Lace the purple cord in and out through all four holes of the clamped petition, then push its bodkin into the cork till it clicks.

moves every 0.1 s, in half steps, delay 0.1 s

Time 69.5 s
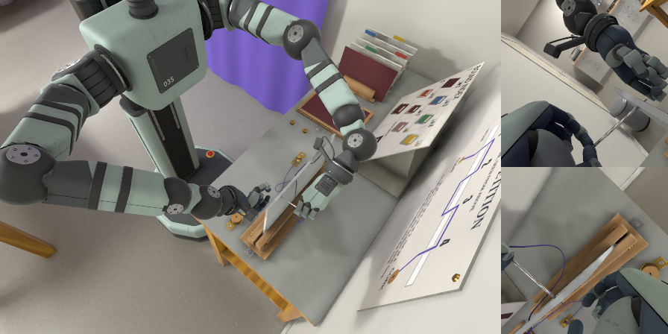C560 R510664326576515563498598479010t514523590i515556591m505536562r491534556e413594301 L527659311477594475565535568000t515468590i517458592m506462553r491464547e529609404

R519500510 L464508535
R513500507 L468504530501500502500
L476502524
L487500514
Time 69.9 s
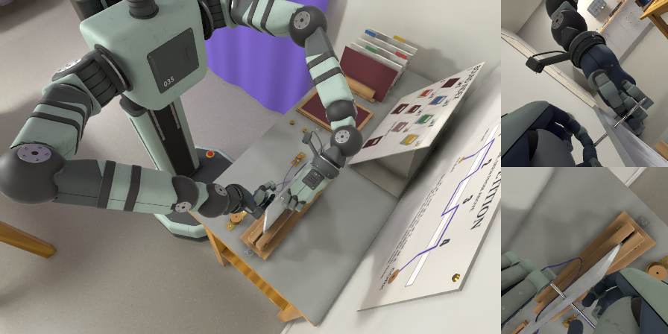C560 R513664327576515563498598479010t514523590i515556591m505536562r491534556e415594301 L521660317473594477564535569000t515468590i517458592m506462553r491464547e532603409

Le505508504
L499498503
hold
hold
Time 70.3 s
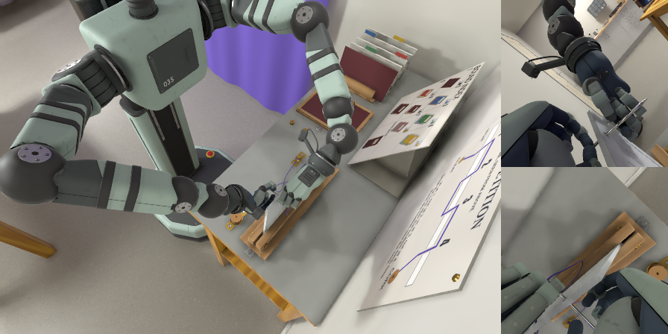C560 R513664327576515563498598479010t514523590i515556591m505536562r491534556e415594301 L520661317473594477564535569000t515468590i517458592m506462553r491464547e533603410

L497498504
hold
hold
hold
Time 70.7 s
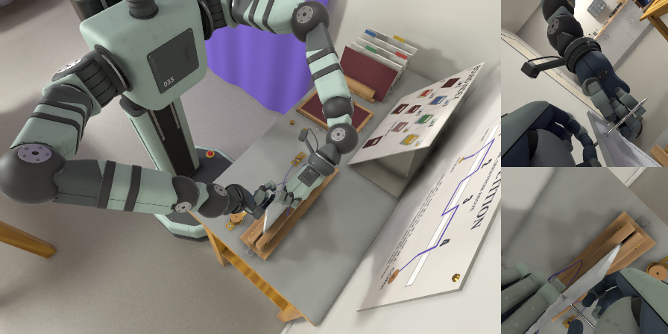C560 R513664327576515563498598479010t514523590i515556591m505536562r491534556e415594301 L520661317473594477564535569000t515468590i517458592m506462553r491464547e533603410

hold
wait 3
Rt500502500i500498500
Rt500504500i500495500
Rt500504500
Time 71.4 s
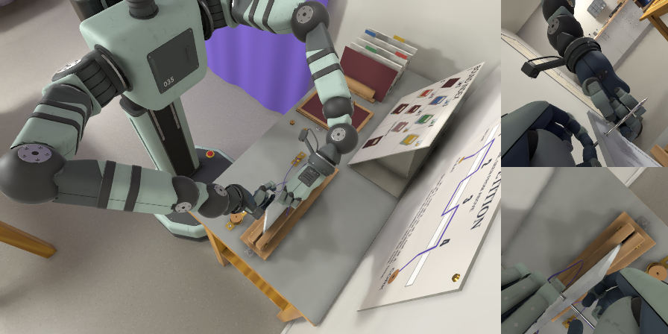C560 R513664327576515563498598479009t514524590i515555591m505536562r491534556e415594301 L520661317473594477564535569000t515468590i517458592m506462553r491464547e533603410

Rt500503500i500495500 Lt504488494i503513490
Rt500502500i500495500
Ri500495500
Rt500502500i501495500
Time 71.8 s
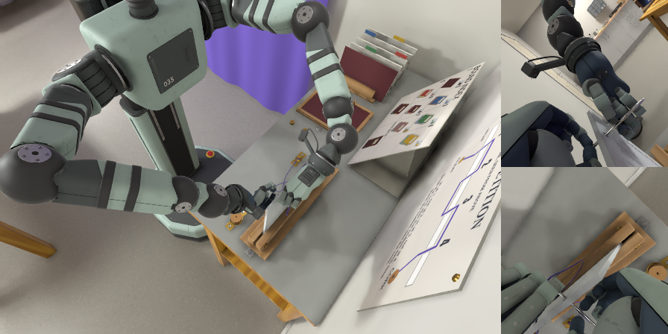C560 R513664327576515563498598479002t514528590i515549592m505536562r491534556e415594301 L520661317473594477564535569000t515468590i516458592m506462553r491464547e533603410

Rt500503500i501495500
Rt500504500i501496499
Rt500504500i500499500
Rt500499500
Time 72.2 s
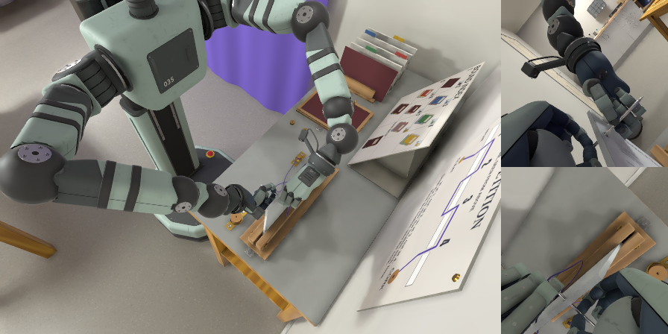C560 R513664327576515563498598479000t514531591i516544592m505536562r491534556e415594301 L520660317473594477564535569000t515468591i516458592m506462553r491464547e533603410

Rt500501498i500497498m500500499r500500499
Rt501504497i501494496m500500497r500500497
hold
Rt501505498i501494497m500500497r500500498
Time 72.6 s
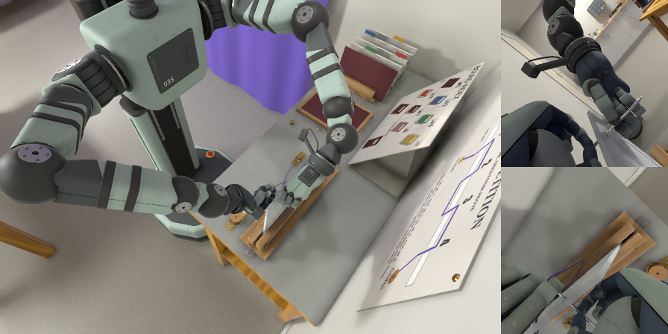C560 R513664327576515563498598479000t515531590i516543591m505537560r491534554e415594301 L520660318473594477564535569000t515468591i516458592m506462553r491464547e533603410

Rt501509496i502491495m500500497r500500498
Rt501511494i502489493r500500498
Rt501511494m500500497r500500498
Rt501512494i502488492r500500498
Rm500500498r500500498
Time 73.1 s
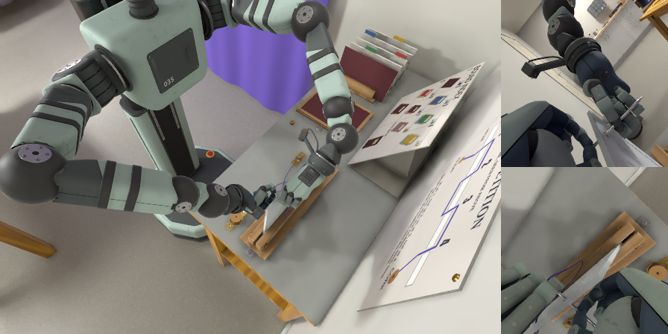C560 R513664327576515563498598479000t515533589i516543591m505537556r491534551e415594301 L520660318473594477564535569000t515468591i516458592m506462553r491464547e533603410

Ri502488492m500500498r500501498
hold
hold
Rt502510495m500501499r500501499 Lt502494497i502507495
Lt500501500i500501500
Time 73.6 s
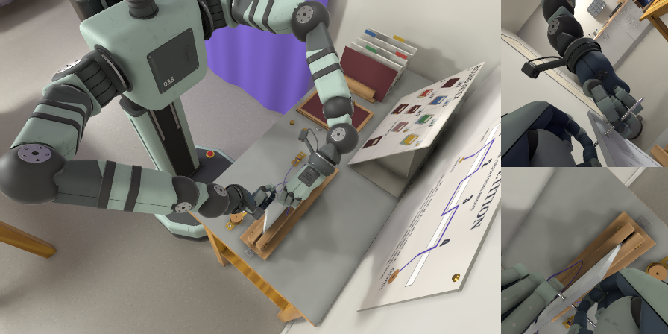C560 R513664327576515563498598479000t515533589i516543592m506537554r491535548e415594301 L520660317473594477564535569000t515468591i516458592m506462553r491464547e533603410

Li500499500
Lt500501500
Lt500501500i500498500
Rt501512493r500501499 Lt500502500
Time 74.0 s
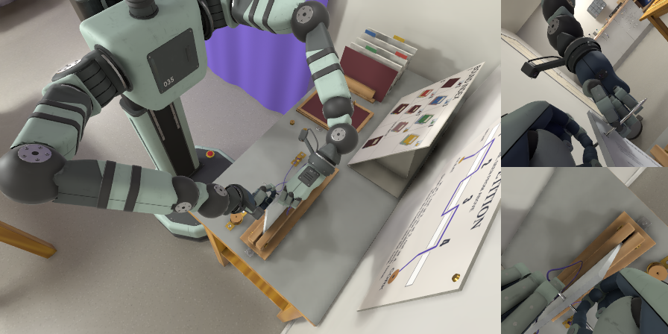C560 R513664327576515563498598479000t515533590i516541591m506538553r491536548e415594301 L520661317473594477564535569000t515470591i516457592m506462553r491464547e533603410

Lt500505500i499493500m500501503r500501503
Lt500508501i499490500m500500505r500501504
Lt500508500i499490500m500500505r500501504
Lt500505500m499500505r500501504
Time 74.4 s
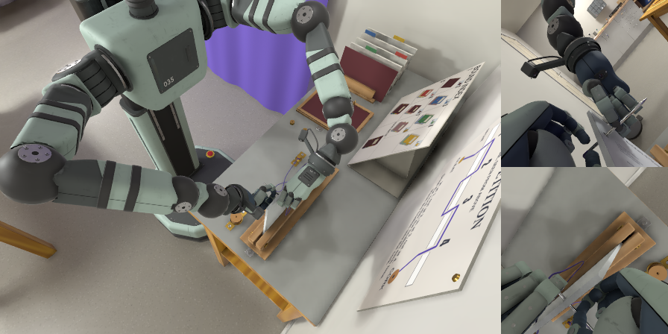C560 R513664327576515563498598479000t515533590i516541591m506538553r491537547e415594301 L520661317473594477564535569010t515477591i515447592m506462557r491465551e533603410

Lt500501500m499501504r500501504
Lt500499500m500501503r500501504
Lt500498500m500500502
L499496503
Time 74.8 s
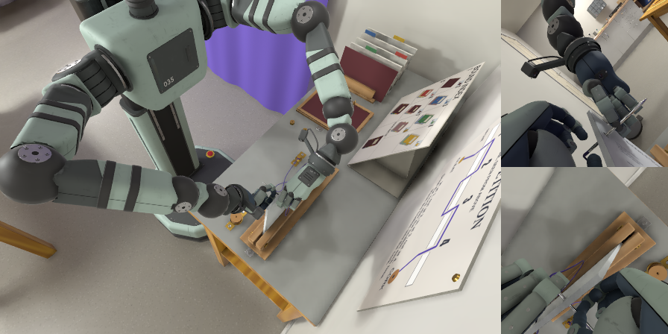C560 R513664327576515563498598479000t515533590i516541591m506538553r491537547e415594301 L520661317473594477564535569011t514478591i515445592m505463562r491466555e533603410

R496500505 L500490504500498500500m500500501
R488500511 L500480509499498503500
R477502521499500498500 L491470518501494511500
R464506530498500496500 L476462526502486526500
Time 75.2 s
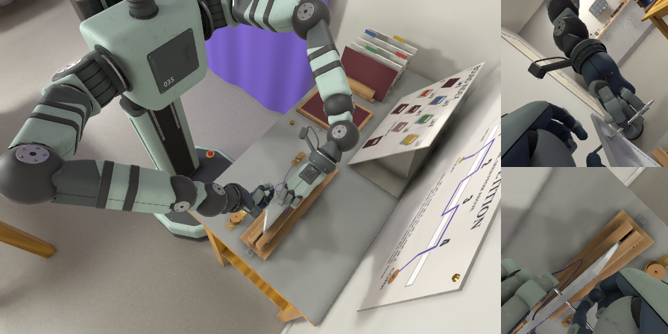C560 R510664329576515563499598478000t515533590i516541591m506538553r491537547e413594301 L519657319471593477561537570010t515477591i515445592m505463562r491466556e534601413

R455510530496498488500 L460470532503480539500
R448516525490496476500 L451484535501474549500
R444524514483496464500 L446500535499472555500
R440528507477494451500 L445512533499472557500
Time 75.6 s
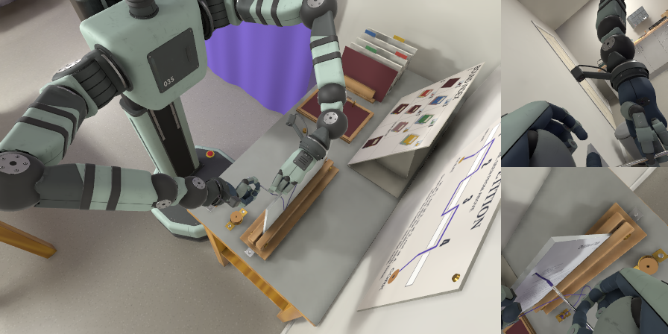C560 R500667334577507564515595471000t515533590i516541591m506538553r491537547e402600299 L509653326446579471532552579010t515477591i515445592m505463562r491466556e541605425

R437528504471494445500 L447518532499472557500
R435528505467498445500 L447520532499472557500
R433526506463500447500 L443522534499470557500
R433524506461502448500 L443522534500470556500
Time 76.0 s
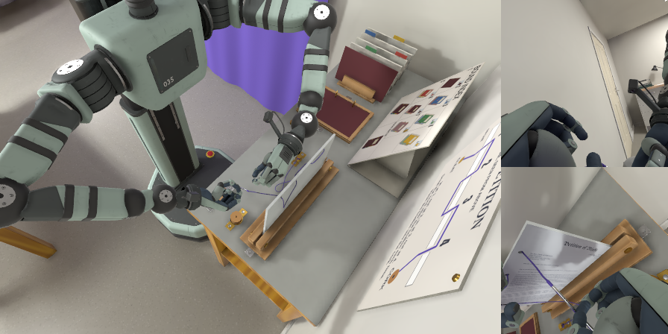C560 R486673335575493566549573452000t515533590i516541591m506538553r491537547e386617299 L497657332426551456491557581010t515477591i515445592m505463562r491466556e545621435

R431522507460506449500 L443522533502470555500
R429522508457508453500 L442522531502472555500
R431520511455510454500 L439526530505472556500e475602513
R432516513455512454500 L434528526507472557500
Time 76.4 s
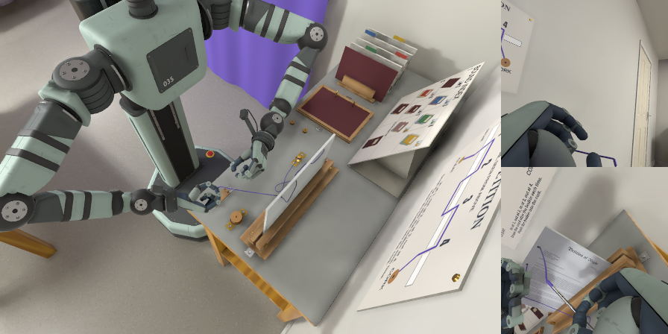C560 R472677336576487564564534431000t515533590i516541591m506538553r491537547e380630301 L484661337422520440452543577010t515477591i515445592m505463562r491466556e542640439

R439512514459510461500e502566517 L429532519509472556500
R453510514468508469500e491552518 L422536511511472555500
R472506510481506481500e494538514 L421534501512476548500
R488502507491502491500e496520509 L429528490512480539500
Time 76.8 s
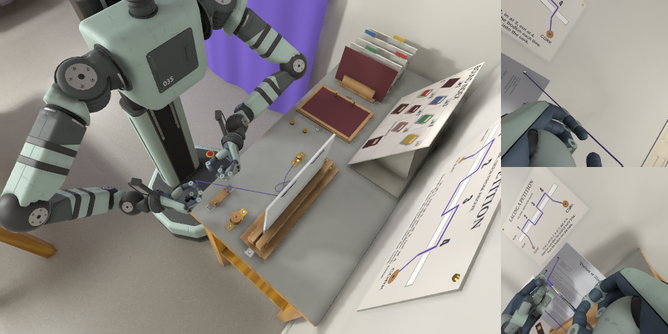C560 R461680338577486562563502422000t515533590i516541591m506538553r491537547e379641305 L469667339432496427427512567010t515477591i515445592m505463562r491466556e528664435

R497500504498500496500e497506504 L446518483507486526500
Re498502501 L463506481504494512500
L481500485
L491498491500500500500
